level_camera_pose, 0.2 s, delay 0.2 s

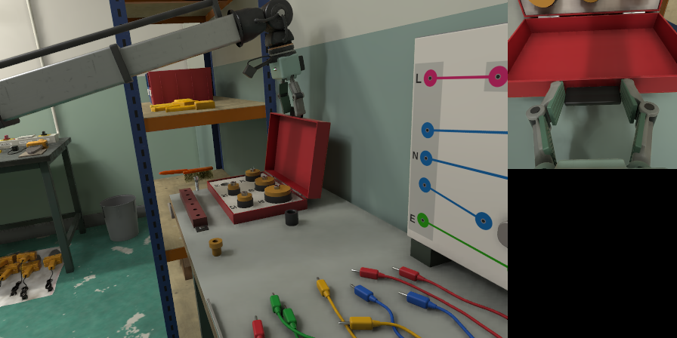R 94 94 900, 15 99 5, -33 0 95, 66. Camera 310, -2 26 97, 100 8 0
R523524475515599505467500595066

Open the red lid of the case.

R523523475515599505467501595076
